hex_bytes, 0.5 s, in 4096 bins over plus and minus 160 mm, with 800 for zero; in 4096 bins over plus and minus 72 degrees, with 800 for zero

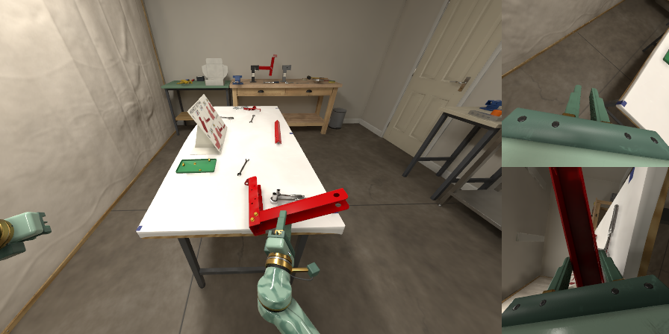R 113 452 343, 28 -8 96, 38 92 -3, 49. L -530 373 245, -38 74 55, 81 -1 58, 17. Base. Head 0 35. Camera 531, 0 58 82, 100 0 0

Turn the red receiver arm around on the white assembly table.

7545697C28AD8085CAA58800800800800800800D7F800800800800800
